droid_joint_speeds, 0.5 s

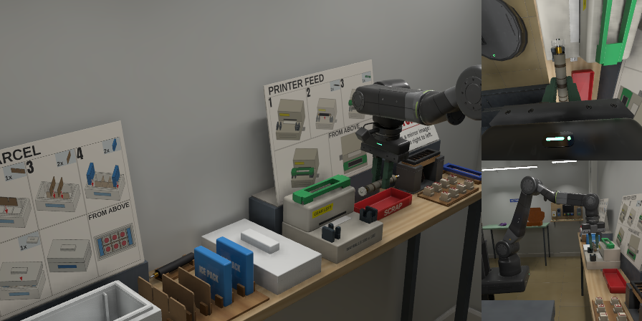R joints 22 37 61 1 79 -104, 575 -273 142, 5 0 -100, 99 -13 5, 19. Torso joints 372. Camera -147 1123 780, 60 -71 -35, -77 -64 -1

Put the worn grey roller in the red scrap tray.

[0.26, 0.40, -0.55, 0.04, 0.07, -0.23, 1.00, 0.000]
